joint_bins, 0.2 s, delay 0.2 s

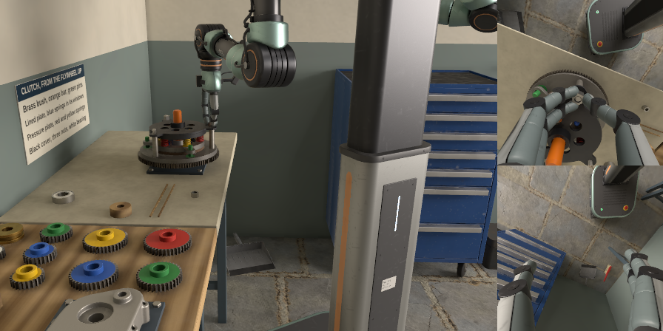R joints -23 51 133 46 -96 -58, 301 -339 227, 0 0 -100, 0 100 0, 126, tips 0 -75 146, 12 74 147, -12 74 147. L joints -17 3 120 3 -101 -11, 325 245 138, 3 0 -100, -98 21 -3, 4, tips 0 11 144, 12 -10 146, -12 -10 145. Torso joints 917. Base. Camera -878 785 455, 83 -46 -32, -48 -88 1

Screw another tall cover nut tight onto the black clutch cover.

128 128 128 128 128 128 255 128 128 128 128 128 128 128 128 128 130 130 127 132 126 40 0 128 128 128 128 128 128 128 128 128 128 128 128 128
